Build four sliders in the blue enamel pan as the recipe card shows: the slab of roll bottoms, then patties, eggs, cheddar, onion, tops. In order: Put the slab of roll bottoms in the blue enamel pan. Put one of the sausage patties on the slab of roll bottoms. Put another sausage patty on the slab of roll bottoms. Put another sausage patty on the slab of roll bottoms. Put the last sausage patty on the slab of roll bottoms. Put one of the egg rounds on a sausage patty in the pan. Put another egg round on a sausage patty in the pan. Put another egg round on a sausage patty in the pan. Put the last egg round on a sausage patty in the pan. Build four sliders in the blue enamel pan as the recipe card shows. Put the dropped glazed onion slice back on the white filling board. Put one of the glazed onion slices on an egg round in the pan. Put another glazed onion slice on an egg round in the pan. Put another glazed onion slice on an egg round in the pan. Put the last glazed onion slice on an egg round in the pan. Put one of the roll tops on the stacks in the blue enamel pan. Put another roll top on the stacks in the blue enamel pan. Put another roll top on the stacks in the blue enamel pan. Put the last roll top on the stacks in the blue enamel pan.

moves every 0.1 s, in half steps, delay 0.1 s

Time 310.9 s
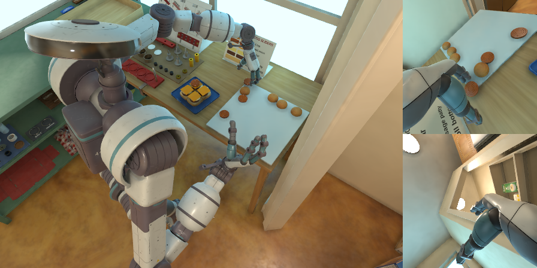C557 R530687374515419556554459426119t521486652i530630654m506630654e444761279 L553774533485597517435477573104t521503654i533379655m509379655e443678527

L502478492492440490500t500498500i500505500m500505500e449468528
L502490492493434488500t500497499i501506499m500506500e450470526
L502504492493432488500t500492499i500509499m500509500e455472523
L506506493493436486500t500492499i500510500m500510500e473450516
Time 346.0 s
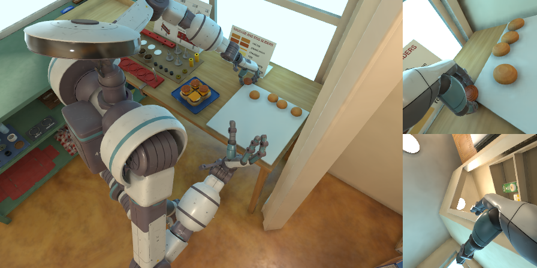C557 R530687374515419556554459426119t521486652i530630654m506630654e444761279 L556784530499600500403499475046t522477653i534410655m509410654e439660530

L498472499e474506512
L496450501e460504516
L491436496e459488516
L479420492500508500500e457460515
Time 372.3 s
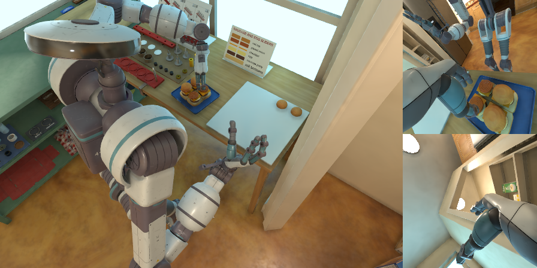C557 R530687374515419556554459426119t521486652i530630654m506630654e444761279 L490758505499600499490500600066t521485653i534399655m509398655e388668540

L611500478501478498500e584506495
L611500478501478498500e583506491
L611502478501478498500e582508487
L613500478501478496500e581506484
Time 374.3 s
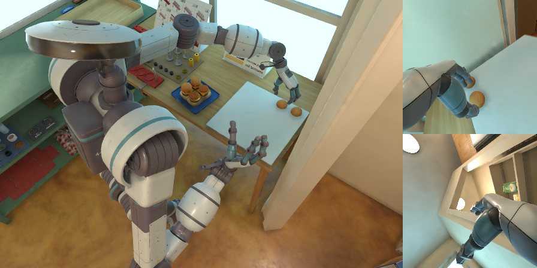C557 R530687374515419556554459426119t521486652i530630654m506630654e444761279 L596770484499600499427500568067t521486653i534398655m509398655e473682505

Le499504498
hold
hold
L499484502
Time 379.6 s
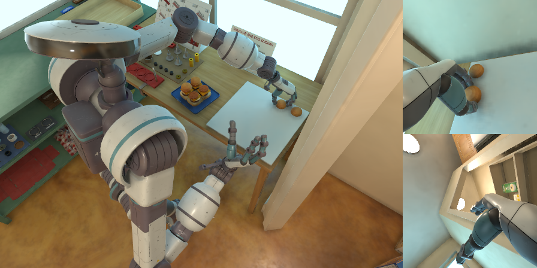C557 R530687374515419556554459426119t521486652i530630654m506630654e444761279 L597780484499600500400499509045t522476653i533410654m509411654e472674508

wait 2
Lt500498500
Lm500501500
Li500501500
L498502499t500498500m500502500
hold
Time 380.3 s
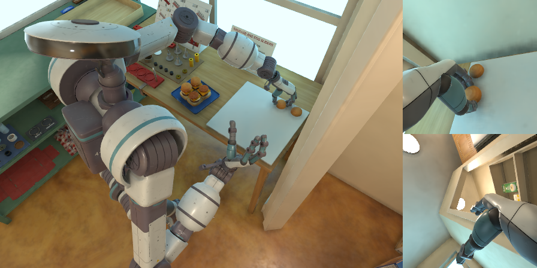C557 R530687374515419556554459426119t521486652i530630654m506630654e444761279 L597780484499600500400499509042t522473653i534411655m509412655e472674508

Li500501500
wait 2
L501488498t500499500
L500474500t500501500m500499500e499476504
L498452501i500499500m500497500e495460511
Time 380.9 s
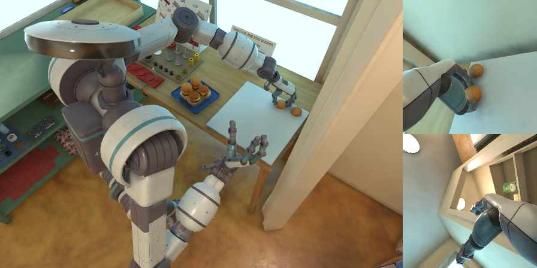C557 R530687374515419556554459426119t521486652i530630654m506630654e444761279 L597780484499600500400499509040t522473653i534411655m509413655e471674508

L494434500t500501500i500498500m500497500e487452517
L487416501500500500500t500501500m500498500e479442524
L478404505e470434529
L445430512e448440540
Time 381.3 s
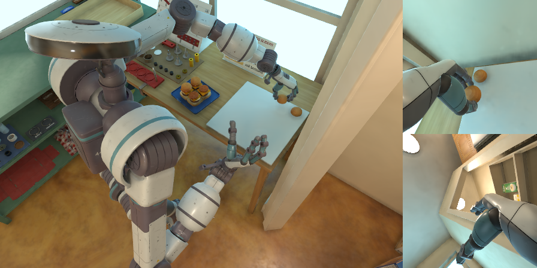C557 R530687374515419556554459426119t521486652i530630654m506630654e444761279 L596766485500600500400500508044t521474653i534410655m509410655e469663512

L412468520e429454551
L396490526e417468557
L392498525e413478556
L392502525500498500500e408484550
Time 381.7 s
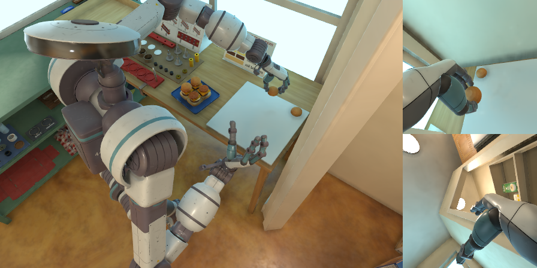C557 R530687374515419556554459426119t521486652i530630654m506630654e444761278 L580757488500600501400500508045t521475653i534409655m509410655e455652522

L392500525t500499500e405486545
L391500523e404490541
L389506522e403496539
L390504525e400496534
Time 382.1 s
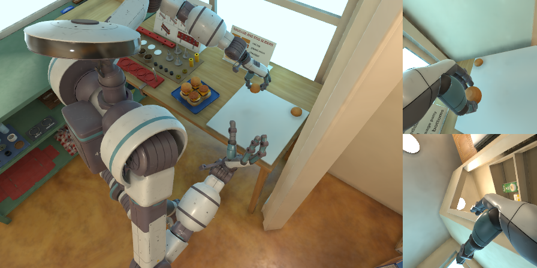C557 R530687374515419556554459426119t521486652i530630654m506630654e444761278 L557756493501600501400501507045t521475653i534409655m509410655e435650532

L393500528498498501500e397496529
L394500526e394496524
L390504525e394498518
L390502525e391496513
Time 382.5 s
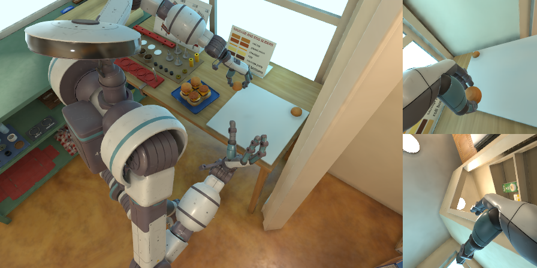C557 R530687374515419556554459426119t521486652i530630654m506630654e444761278 L534757499501600500400501506045t521475653i534409655m509410655e412650538

L392502525t500499500
L392504525499500502500e377522503
L394500526500498500500
L396504524e376526490
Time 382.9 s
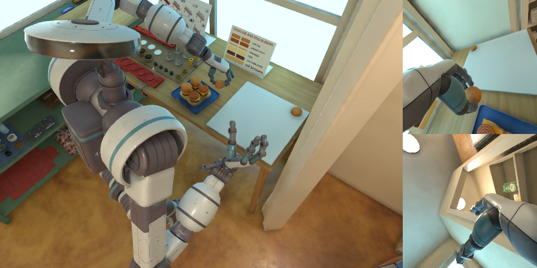C557 R530687374515419556554459426119t521486652i530630654m506630654e444761278 L511757504501600500400501506045t521474653i534409655m509410655e387652540

L408508521e390528485
L436516514
L468520510
L489520503
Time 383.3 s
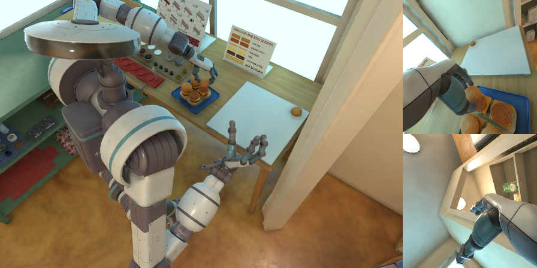C557 R529687374515419556554459426119t521486652i530630654m506630654e444761278 L492758508502600500400502505045t521474653i534409655m509410655e364657537

hold
L500500500
hold
L498502499
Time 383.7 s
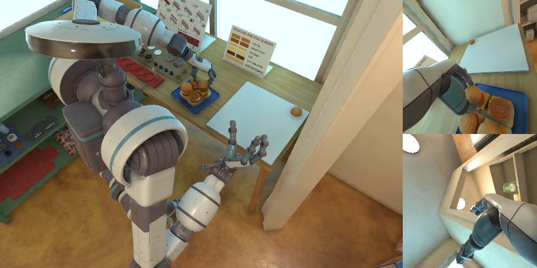C557 R530687374515419556554459426119t521486652i530630654m506630654e444761279 L491760509501600500400501505045t521474653i534409655m509410655e363658537

L501514502
L501530502
L501538502
L499534502
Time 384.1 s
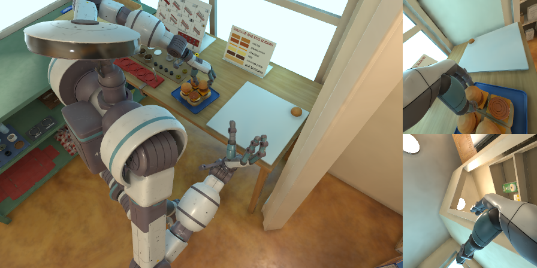C557 R530687374515419556554459426119t521486652i530630654m506630654e444761279 L490764509501600500400501506045t521474653i534409655m509410655e364659537

L499520502
hold
hold
Lt500499499
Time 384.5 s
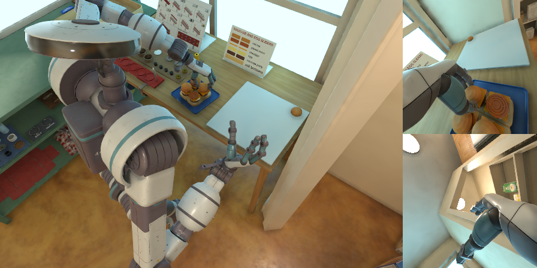C557 R530687374515419556554459426119t521486652i530630654m506630654e444761279 L490768509501600500400501506044t521474653i534409655m509410655e365662538

Lt500500499i500499500m500499500
L500500500t500505500i500496500m500495500
Lt500510500i500493500m500492500
Lt500511500i500491500m500491500
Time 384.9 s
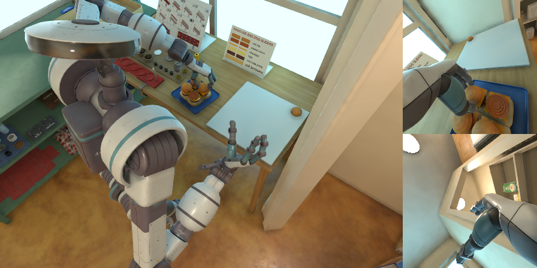C557 R530687374515419556554459426119t521486652i530630654m506630654e444761279 L490768509501600500400501505047t521475653i534408655m509408655e365662538

Lt500507500
hold
hold
hold
hold
